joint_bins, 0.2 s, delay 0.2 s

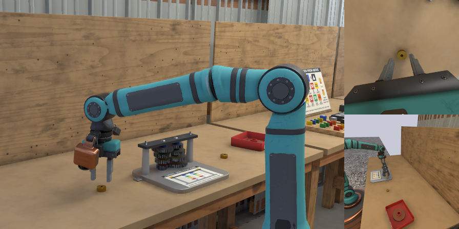R joints -21 -1 107 0 74 -100, 598 205 46, 0 0 -100, -86 -51 0, 42. Camera -459 1051 525, 66 -73 -20, -74 -67 3

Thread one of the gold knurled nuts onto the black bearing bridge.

128 129 132 128 123 128 96
